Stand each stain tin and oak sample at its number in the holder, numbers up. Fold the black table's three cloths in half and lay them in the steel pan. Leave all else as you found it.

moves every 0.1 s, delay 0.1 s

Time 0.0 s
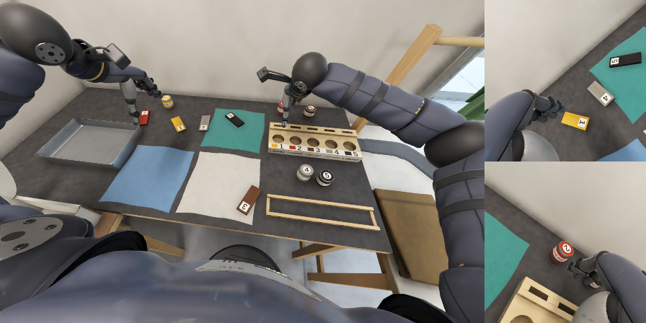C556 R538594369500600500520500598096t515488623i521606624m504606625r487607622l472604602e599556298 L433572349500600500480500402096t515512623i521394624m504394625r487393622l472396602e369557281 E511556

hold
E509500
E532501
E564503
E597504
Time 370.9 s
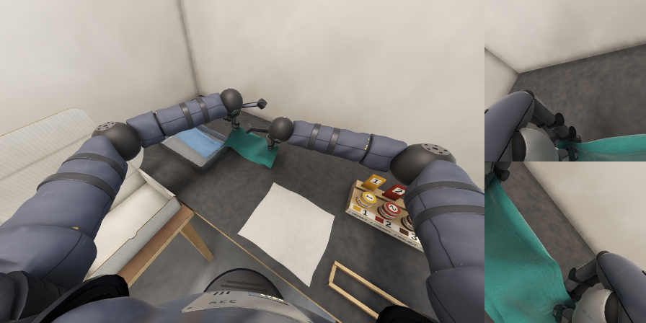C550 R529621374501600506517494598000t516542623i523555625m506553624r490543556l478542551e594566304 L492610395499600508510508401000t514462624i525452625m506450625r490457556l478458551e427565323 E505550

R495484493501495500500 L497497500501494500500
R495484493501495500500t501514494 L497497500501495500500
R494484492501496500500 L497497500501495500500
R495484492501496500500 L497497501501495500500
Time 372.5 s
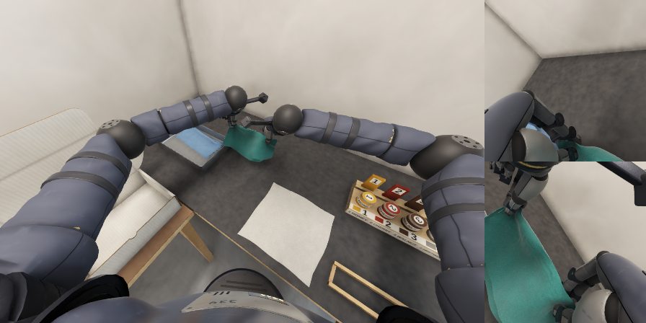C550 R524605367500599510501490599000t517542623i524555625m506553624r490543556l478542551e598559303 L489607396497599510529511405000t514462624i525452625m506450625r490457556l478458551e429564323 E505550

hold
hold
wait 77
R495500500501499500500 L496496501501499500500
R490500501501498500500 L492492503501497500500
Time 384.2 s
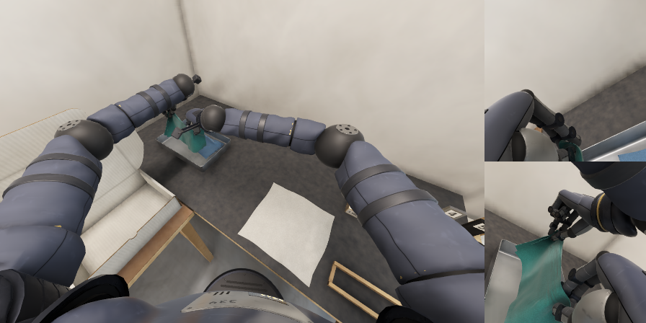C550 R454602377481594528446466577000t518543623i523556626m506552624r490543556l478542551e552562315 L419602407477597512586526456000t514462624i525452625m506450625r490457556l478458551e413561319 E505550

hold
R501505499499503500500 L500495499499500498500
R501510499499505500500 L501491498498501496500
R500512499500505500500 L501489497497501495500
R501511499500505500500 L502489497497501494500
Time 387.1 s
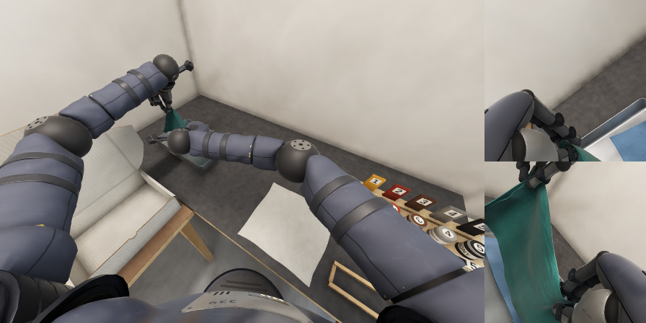C550 R455614377501594534503466594000t517543623i524556626m506552624r490543556l478542551e530568309 L422594403494600504581507441000t514462624i525452625m506450625r490457556l478458551e405557316 E505550

hold
hold
hold
R500503501 L500503500
R500508501501499500500 L500507500500500501500
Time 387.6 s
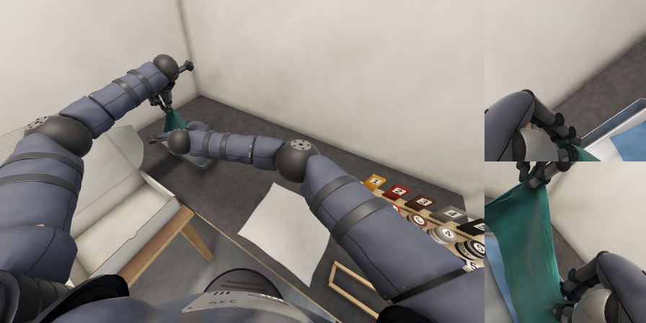C550 R455614377501594534503466594000t517543623i524556626m506552624r490543556l478542551e530568309 L422595403494600504581507441000t514462624i525452625m506450625r490457556l478458551e405557316 E505550

R500510501501498500500 L500509500
R501509503500498500500 L501509501501500501500
R504507507 L503508503501500501500
R507506510500499500500 L504506506501501501500
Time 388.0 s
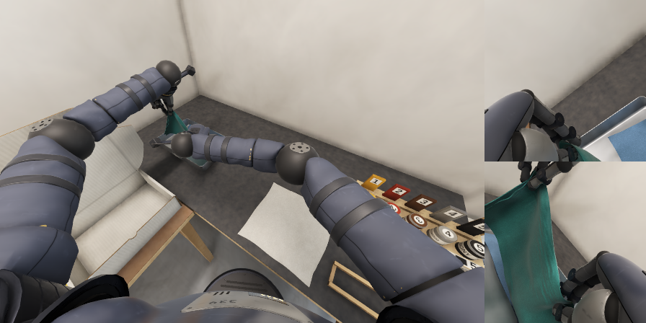C550 R455618378500594534501466594000t517543623i524556626m506552624r490543556l478542551e530570309 L422598404493600505580509441000t514462624i525452625m506450625r490457556l478458551e406559316 E505550

R509505512 L505505508
R509504512 L505506508501501501500
R508505510 L504509506501500502500
R507507509501499500500 L502511505501499502500
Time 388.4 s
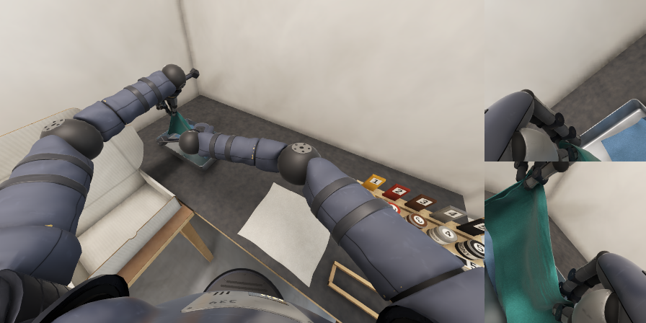C550 R459620383500594534501466594000t517543623i524556626m506552624r490543556l478542551e532570309 L424602407491599506580511440000t514462624i525452625m506450625r490457556l478458551e409560318 E505550

R506508508 L502512506501499502500
R507508508501499500500 L503513506502499502500
R506508509 L503513506502499502500
R506508509500499500500 L503512506502499502500
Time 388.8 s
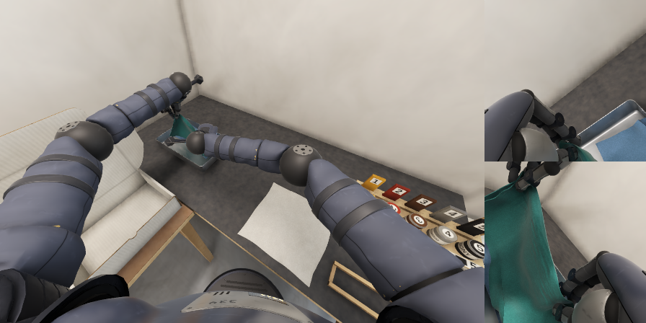C550 R462624387499593536499464593000t517543623i524556626m506552624r490543556l478542551e533572309 L425607410488599508580515442000t514462624i525452625m506450625r490457556l478458551e414563319 E505550

R506507508501498500500 L502512505
R507507508 L503513505501499502500
R507508509500499500500 L503513505502499503500
R506509508500498500500 L503514505502499503500
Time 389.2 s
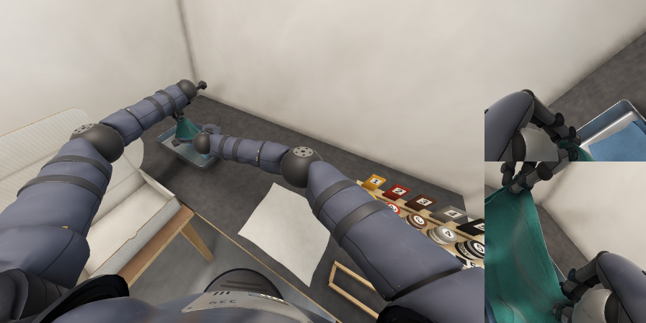C550 R464628391499593536497464593000t517543623i524556626m506552624r490543556l478542551e533574309 L426613413485598510580518444000t514461624i525452625m506450625r490457556l478458551e418566320 E505550

R505509507500497500500 L503514506503499503500e512503504
R506508508 L504514505503499504500
R506508508500498500500 L504514505503500504500
R505509507 L503515505502500503500
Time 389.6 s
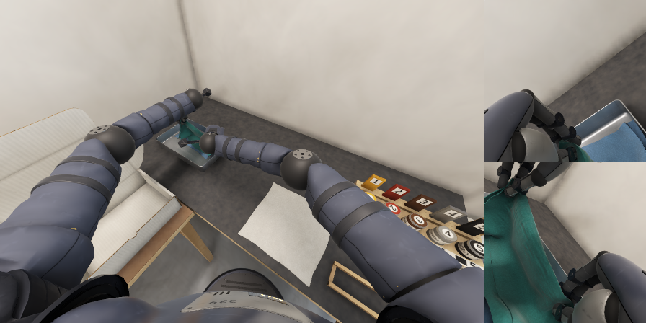C550 R467632395498593536494464593000t517543623i524556626m506552624r490543556l478542551e534575309 L427619415479597514580525445000t514461624i525452625m506450625r490457556l478458551e423568321 E505550

R506509508500498500500 L503514505502499503500
R505508507501497500500 L503513505502499503500
R504505504 L502508503
L501502500501500501500
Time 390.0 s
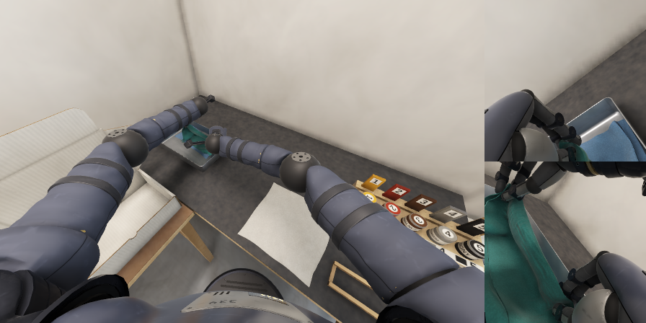C550 R469635397497593536491464593000t517543623i524556626m506552624r490543556l478542551e533577308 L428625417476596516580529447000t514461624i525452625m506450625r490457556l478458551e429571322 E505550

hold
hold
L500500500
hold
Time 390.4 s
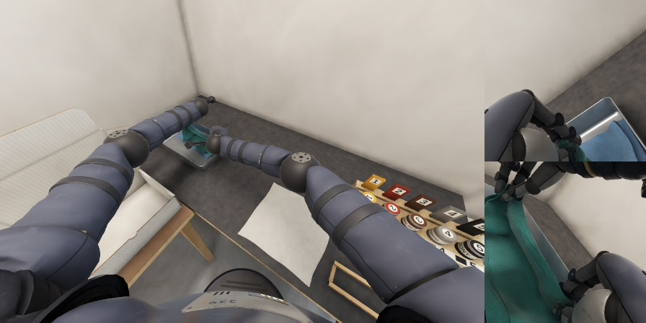C550 R469635397497593536491463593000t517543623i524556626m506552624r490543556l478542551e534577308 L428625417476596516579529447000t514461624i525452625m506450625r490457556l478458551e429571322 E505550

R500500501t500512495i498491496m500496497r500500501l500500501
R500502503t499500499i499499499m500504500r500499502l501499503
R499503504t498487501i500509500m500513501r500498505l501498507
R499502504t498482502i500511500m500515502r500498508l501498505
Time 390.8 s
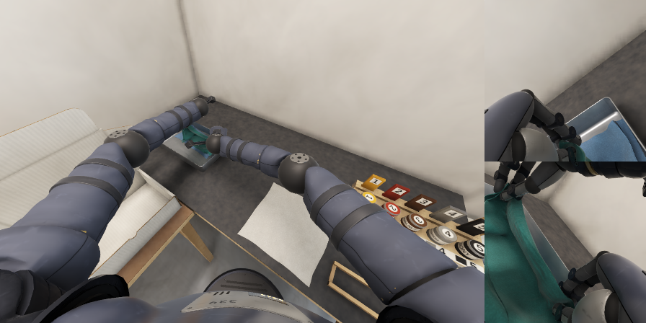C550 R469636399497593536491463593001t517541623i523557625m506556624r490542558l479540554e532577307 L428625417476596516579529447000t514461624i525452625m506450625r490457556l478458551e429571322 E505550

Rt498483502i501511500m500513501
Rt499492501m500505501r500499505l500500502 L500499500
Ri500502500m500501500r500500502 L500498500
Rt500499500l500500502 L500497500
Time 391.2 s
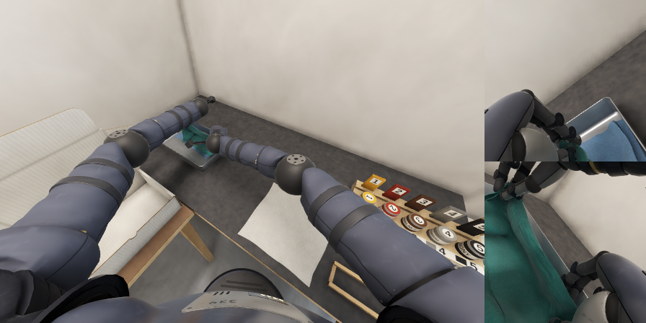C550 R468636399496593536491463593027t515526625i524568625m506568626r490540565l478539558e531577307 L428624417476596516579529447000t514461624i525452625m506450625r490457556l478458551e429571322 E505550

R500495501500498500500r500500501 L499495500499501499500
R501487502500494501500 L498491501498502497500
R505483501500491501500t500498500i500502500m500502500 L498489501498502497500
R510486498500489500500 L498491502498502498500
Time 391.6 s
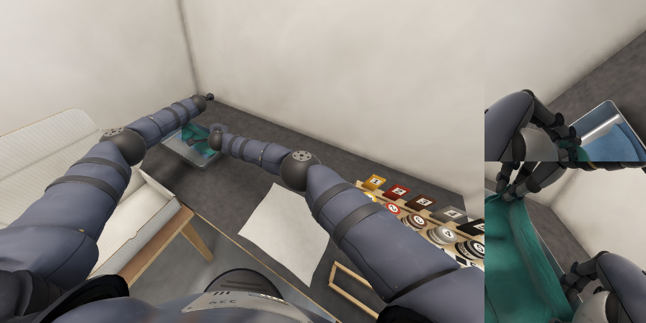C550 R469632400493593536484463592028t515525625i524568625m506568626r490540566l478539559e537575310 L427621418479597515579526444000t514461624i525452625m506450625r490457556l478458551e427569322 E505550

R513489496500488500500 L498493502499502499500
R514490495500489500500 L497494502500502499500
R516491493499492500500t500496500i500503500m500503500e532497504 L497496501500503500500
R520493488496497499500e532498502 L497498501
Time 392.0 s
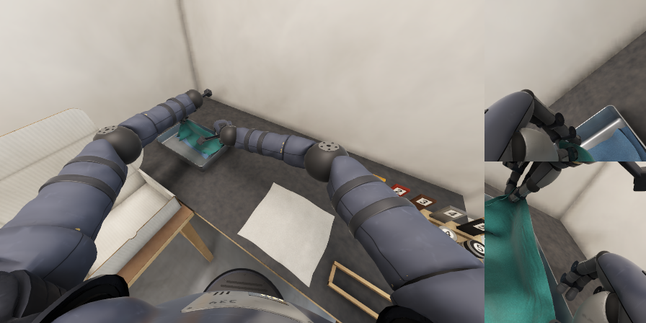C550 R475627397488593535470463588032t515523625i524571625m506570626r490540566l478539559e552572312 L426619419480597514577524441000t514461624i525452625m506450625r490457556l478458551e425568322 E505550

R524495485494501498500t500497500 L499500501501502501500
R526496485493502498500 L500500501502503502500
R526494484492503498500t500495500i500505500m500505500 L499500500502502502500
R526491482491505498500 L498500500502502502500
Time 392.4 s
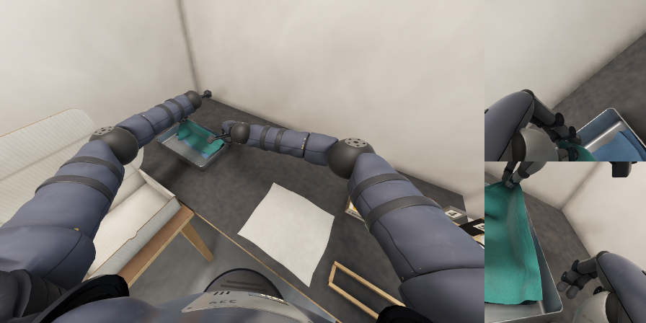C550 R486625390491596526471473592039t515520625i524574625m506573626r490540566l478539559e565569313 L425619419479596517575527439000t514462624i525452625m506450625r490457556l478458551e423568321 E505550

R526490481491507497500 L498500500501502502500
R527489481491507497500 L499500500501502502500
R521492486492505498500 L500499500501502501500
R510496494496503499500
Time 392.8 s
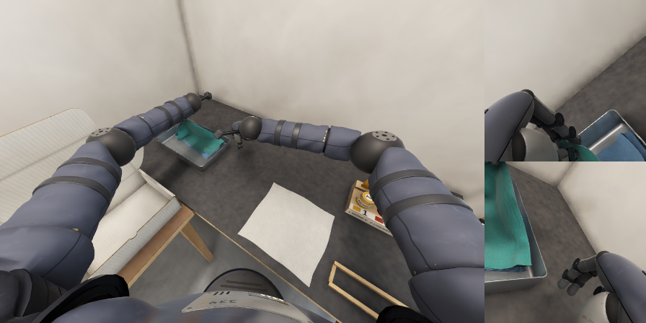C550 R497621382496599514479485597047t515516625i524578625m506577626r490540566l478539559e574564312 L425619419477595519572530437000t514462624i525452625m506450625r490457556l478458551e421568321 E505550

hold
hold
R500500500
hold
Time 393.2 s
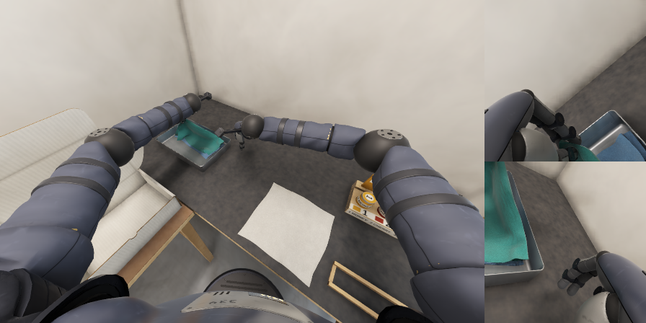C550 R497621382497599514480486597047t515516625i524578625m506577626r490540566l478539559e574563312 L425619419477595519572530437000t514462624i525452625m506450625r490457556l478458551e421568321 E505550

L501500500
Le502510498
L500500500e502517496
Le503518495
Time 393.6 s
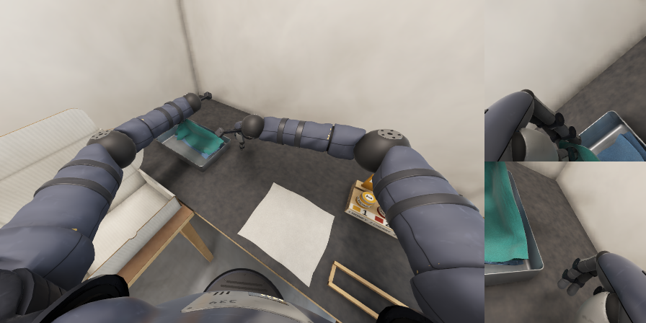C550 R497621382497599514480486597047t515516625i524578625m506577626r490540566l478539559e574563312 L425618419477595519572530437000t514462624i525452625m506450625r490457556l478458551e422572320 E505550

Le505516496
Le506516496
Le507516496
Le509516496
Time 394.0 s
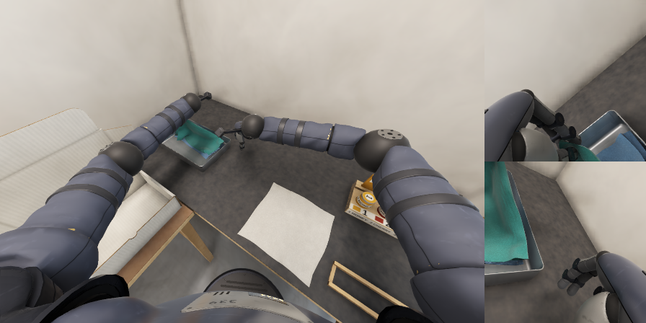C550 R497621382497599514480486597047t515516625i524578625m506577626r490540566l478539559e574563312 L425618419477595519572530437000t514462624i525452625m506450625r490457556l478458551e424579318 E505550

Le510515496
Le510514496
Le511513496
Le512512496
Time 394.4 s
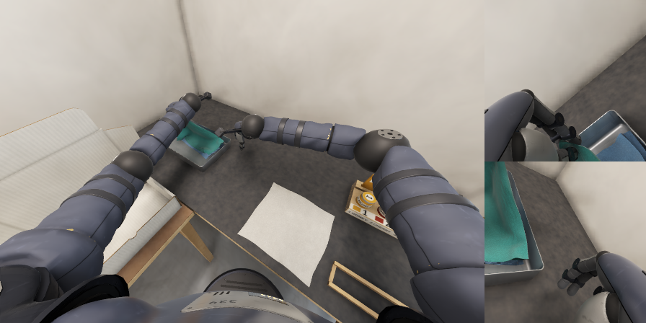C550 R497621382497599514480486597047t515516625i524578625m506577626r490540566l478539559e574563312 L425619419477595519572530437000t514462624i525452625m506450625r490457556l478458551e429585317 E505550

Le514512496
Le515511496
hold
hold
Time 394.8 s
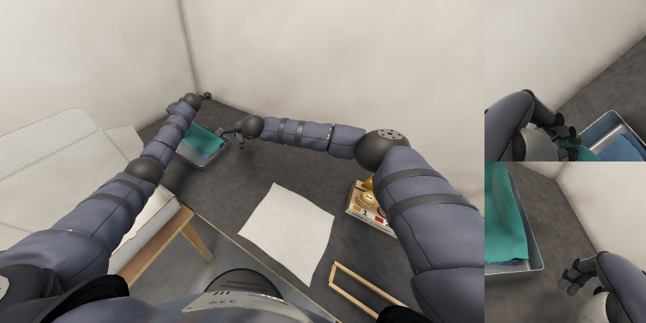C550 R497621382497599514480486597047t515516625i524578625m506577626r490540566l478539559e574563312 L425619419477595519572530437000t514461624i525452625m506450625r490457556l478458551e434589316 E505550

hold
hold
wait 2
L499500500501502501500
L497500501502504502500
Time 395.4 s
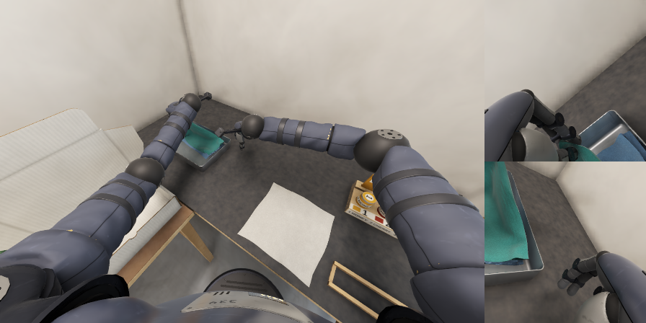C550 R497621382497599514480486597047t515516625i524578625m506577626r490540566l478539559e574563312 L425619419477595520571531437000t514461624i525452625m506450625r490457556l478458551e433590315 E505550

L494501503504505503500
L493501503505507504500
L493502503505508504500
L493502504504508504500
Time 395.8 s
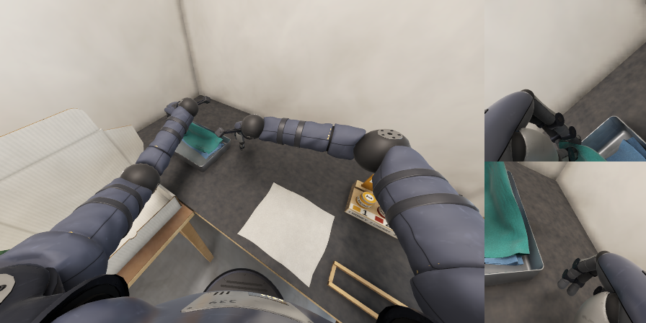C550 R497621382497599514480486597047t515516625i524578625m506577626r490540566l478539559e574563312 L422619421474592529563539432000t514462624i525452625m506450625r490457556l478458551e429594312 E505550

L493502505503509503500
L494503505502510501500
L495504504501508500500
L497502503501505500500
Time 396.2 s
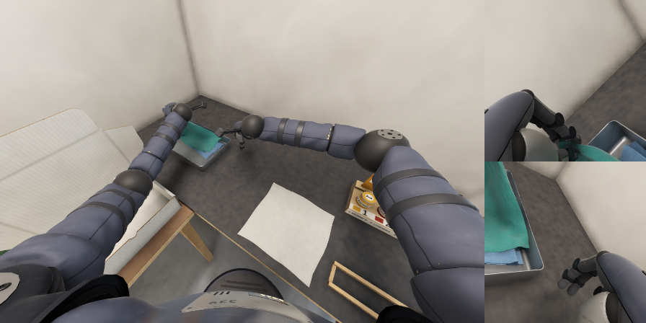C550 R497621382497599514480486597047t515516625i524578625m506577626r490540566l478539559e574563312 L419620424476591535552542426000t514462624i525452625m506450625r490457556l478458551e424595310 E505550

L499501501501503500500
hold
hold
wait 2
L501502502
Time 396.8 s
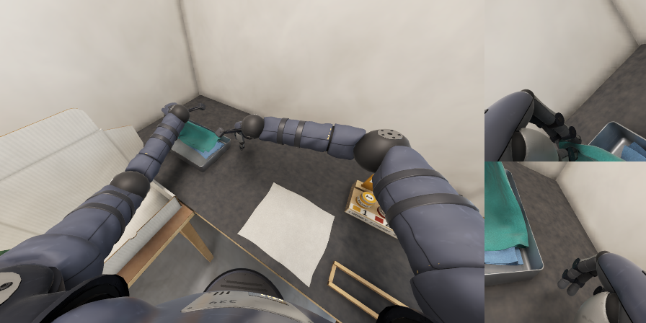C550 R497621382497599514480486597047t515516625i524578625m506577626r490540566l478539559e574563312 L419621424477590536550543425000t514462624i525452625m506450625r490457556l478458551e423596310 E505550

L501505504
L503508505500501501500
L503510506
L503511508
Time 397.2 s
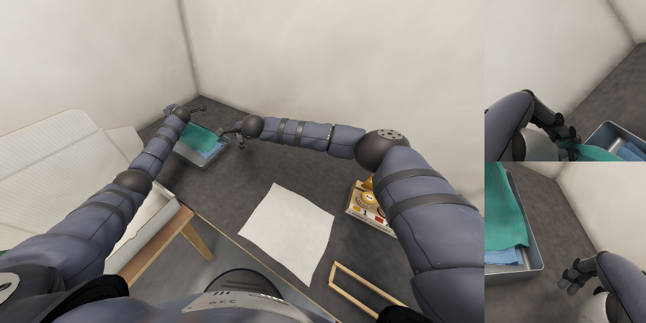C550 R497621382497599514480486597047t515516625i524578625m506577626r490540566l478539559e574563312 L420624426476590536549543425000t514462624i525452625m506450625r490457556l478458551e425595311 E505550

L502512508500501501500
L503514507500502500500
L503514506501502500500
L502513506
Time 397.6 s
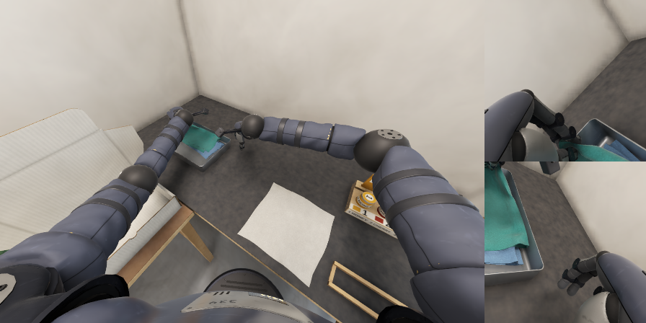C550 R497621382497599514480486597047t515516625i524578625m506577626r490540566l478539559e574563312 L421630430476590537548544424000t514462624i525452625m506450625r490457556l478458551e429593313 E505550

L502512505500501500500
L502509503500501500500
L502507502500501500500
L500504501500501500500
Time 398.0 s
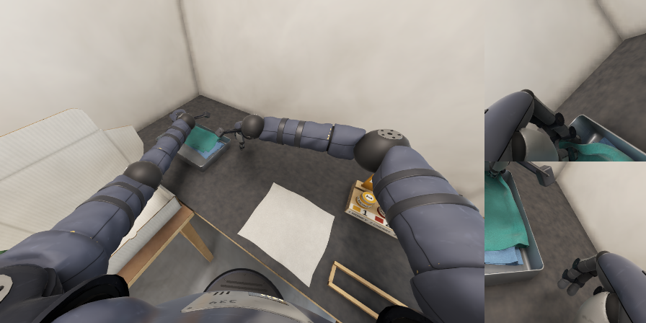C550 R497621382497599514480486597047t515516625i524578625m506577626r490540566l478539559e574563312 L422634431477590537546544423000t514462624i525452625m506450625r490457556l478458551e433591315 E505550

hold
hold
L500502498t503481493i496508497
L501502495t502488495i497503498m500503497r500501502l500501501
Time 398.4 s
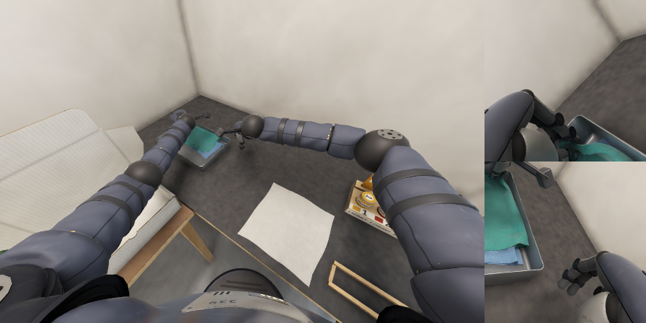C550 R497621382497599514480486597047t515516625i524578625m506577626r490540566l478539559e574563312 L422634431477590538546544423000t514462624i525451625m506450625r490457556l478458551e432591315 E505550

L502501494t501500498i499493500m500493499r500504504l501503503
L504500494t501508500i500488500m500486500r500502508l501502507
L503501495t502510501i501484501m500486501r500501507
L502501498t501510501i500487499r500500505l500500504
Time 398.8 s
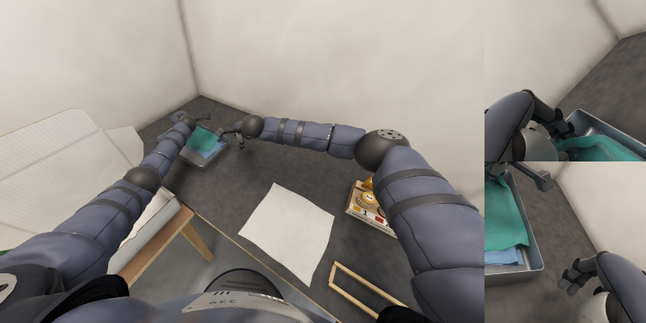C550 R497621382497599514480486597047t515516625i524578625m506577626r490540566l478539559e574563312 L424635429477590538546544423013t515467624i524441625m506438625r490460563l479461557e431595312 E505550

Lt500504501i500494500r500500502l500500502
L500500499t500501500m499500500r500500501
L500492499m500501500r500500501
L500483499t500502500i500499500m500499500
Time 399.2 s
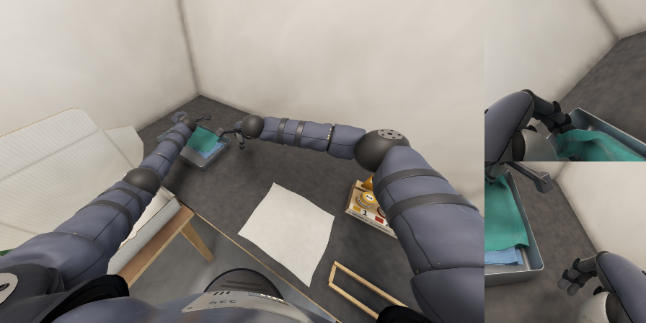C550 R497621382497599513480486597047t515516625i524578625m506577626r490540566l478539559e574563312 L424634428477590537546544423022t515471625i524435625m506435625r490460566l478461559e430595312 E505550

L504475498498498499500m500498500
L509473495496496497500t500504500i500497500m500496500
L518475493495497496500t500504500i500496500m500496500
L524479490493498496500
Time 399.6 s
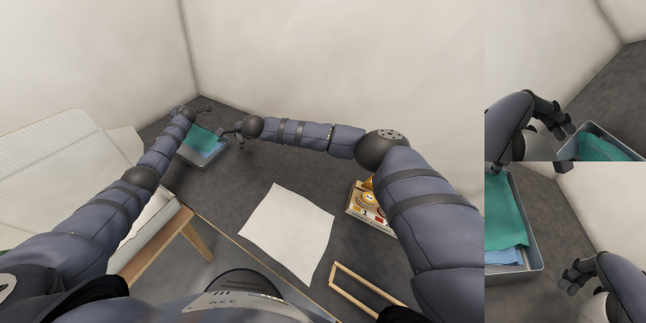C550 R497621382497599514480486597047t515516625i524578625m506577626r490540566l478539559e574563312 L428623426479592532551538423028t515475625i524432625m506432625r490460566l478461559e430593313 E505550

L530484488492500495500t500504500i500496500m500496500
L532490487492503495500
L521496491
L507499497
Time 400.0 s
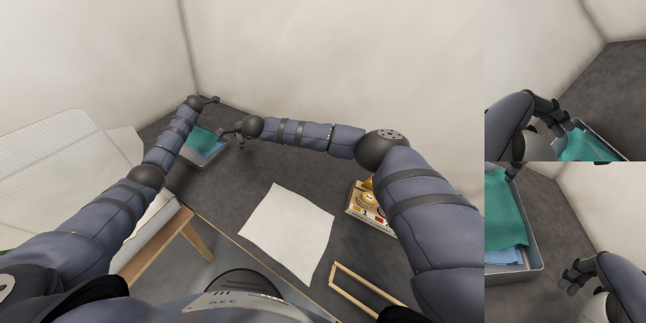C550 R497621382497599514480486597047t515516625i524578625m506577626r490540566l478539559e574563312 L440619421485596523551528418036t515478625i524428625m506428625r490460566l478461559e434593314 E505550

hold
hold
B499500496
B494500485
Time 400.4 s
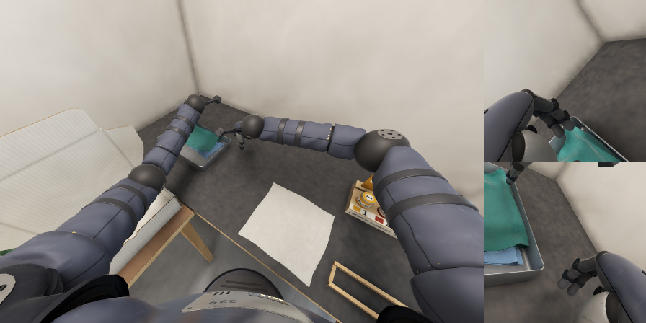C550 R497621382497599513480486597047t515516625i524578625m506577626r490540566l478539559e574563312 L440619421485596523551527418036t515479625i524428625m506428625r490460566l478461559e434593313 E505550

B488500468
R502498498 L502498498 B483501452
L504497498 B479501439
R504499499 B476502431
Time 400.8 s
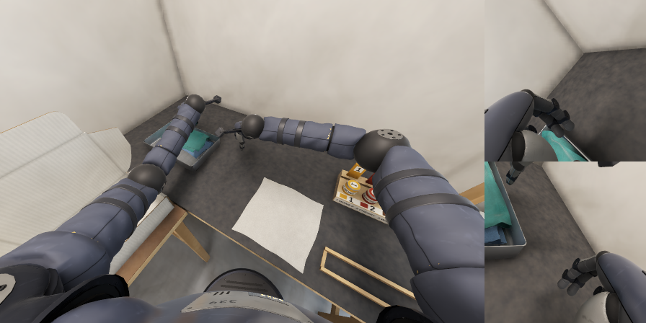C550 R498621382497599513480486597047t515516625i524578625m506577626r490540566l478539559e574563312 L440619421486596523551527418036t515479625i524428625m506428625r490460566l478461559e435593314 E505550

L501499500 B474502426
L501500500500501500500 B474502427
B476502433
L498500499 B480502442
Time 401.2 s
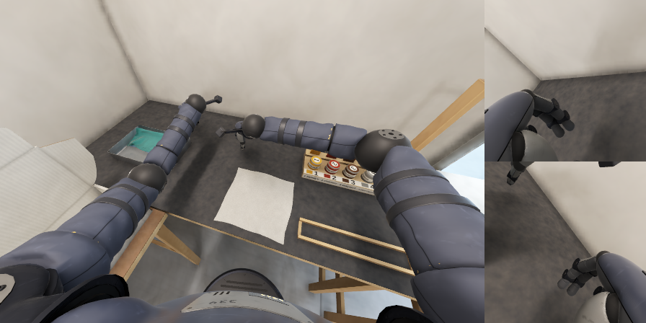C550 R498621382497599514480486597047t515516625i524578625m506577626r490540566l478539559e574563312 L441619421485596523550527418036t515479625i524428625m506428625r490460566l478461559e434593314 E505550

R499500500 B484501456
B490501473
R497501501 L497501501 B496501489
R496501501 L496501500500499500500
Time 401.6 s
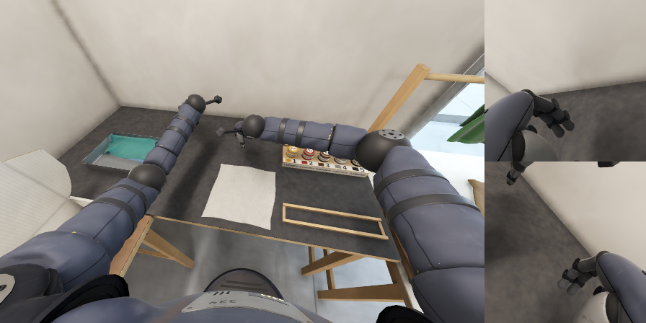C550 R498620382497599514480486597047t515516625i524578625m506577626r490540566l478539559e574563313 L440618421485596523550528418036t515479625i524428625m506428625r490460566l478461559e434593314 E505550

hold
hold
hold
hold
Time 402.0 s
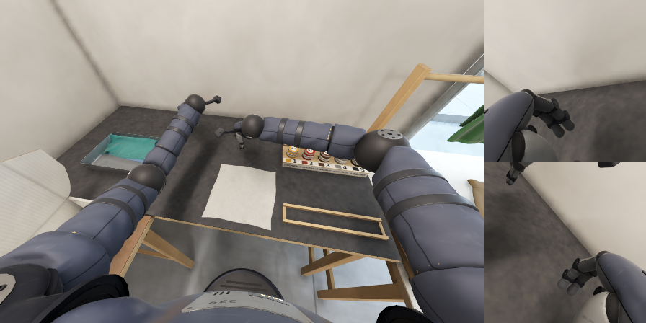C550 R497621382497599514480486597047t515516625i524578625m506577626r490540566l478539559e574563312 L440619421485596523551528418036t515479625i524428625m506428625r490460566l478461559e434593314 E505550

hold
hold
B500500500
Le492495502
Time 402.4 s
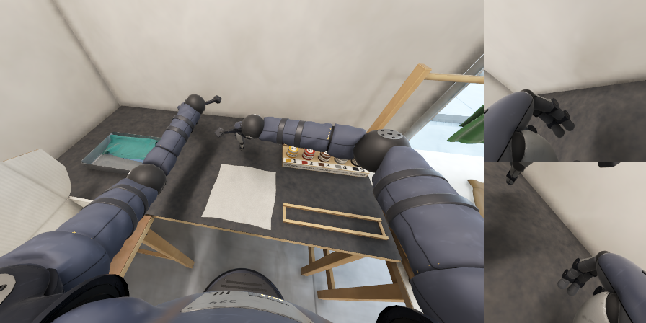C550 R497621382497599513480486597047t515516625i524578625m506577626r490540566l478539559e574563312 L440619421485596523551528418036t515479625i524428625m506428625r490460566l478461559e434593313 E505550

Le485490503
Le483487504
Le483485504
Le484484504
